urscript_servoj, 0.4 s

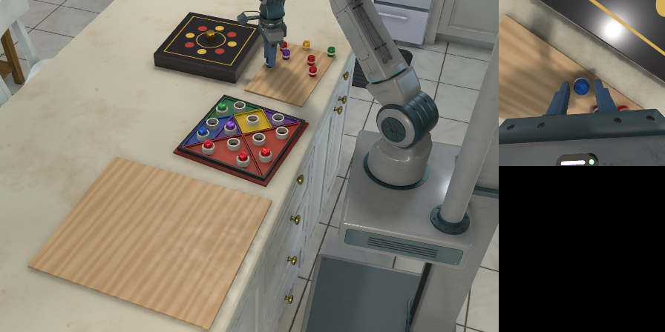R joints 29 38 -18 93 15 51 -82, 476 -365 37, 1 0 -100, 49 -87 0, 37. Torso joints 535. Base. Camera 142 1175 1096, 18 -70 -69, -97 -25 0
servoj([0.5101, 0.6683, -0.3056, 1.6185, 0.2542, 0.8894, -1.4275])
rq_move(169)
set_torso([0.535])
set_base([0.000, 0.000, 0.0000])

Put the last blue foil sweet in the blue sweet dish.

servoj([0.5110, 0.6704, -0.3047, 1.6187, 0.2548, 0.8869, -1.4280])
rq_move(207)
set_base([0.000, 0.000, -0.0002])
